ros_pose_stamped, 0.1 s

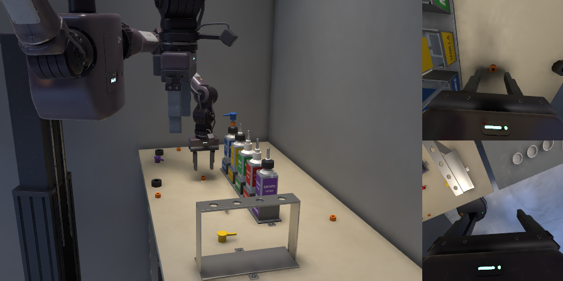R 376 -400 450, 0 0 -100, 0 -100 0, 110. L 342 390 55, 0 0 -100, -95 -30 0, 53. Base. Camera 489 -1134 634, -7 95 -29, 100 8 1
right_pose: {position: {x: 0.3756, y: -0.3998, z: 0.4500}, orientation: {x: -1.000, y: 0.000, z: 0.001, w: 0.001}}
right_gripper: {position: 0.1100}
left_pose: {position: {x: 0.3416, y: 0.3899, z: 0.0546}, orientation: {x: -0.806, y: 0.591, z: 0.001, w: 0.001}}
left_gripper: {position: 0.0531}
base: {forward: 0.0000, left: 0.0000, turn_left: 0.000}

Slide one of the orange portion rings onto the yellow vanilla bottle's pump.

right_pose: {position: {x: 0.3755, y: -0.3998, z: 0.4501}, orientation: {x: -1.000, y: 0.000, z: 0.001, w: 0.001}}
left_pose: {position: {x: 0.3421, y: 0.3884, z: 0.0484}, orientation: {x: -0.806, y: 0.591, z: 0.001, w: 0.001}}
left_gripper: {position: 0.0360}
base: {forward: -0.0001, left: 0.0001, turn_left: 0.000}
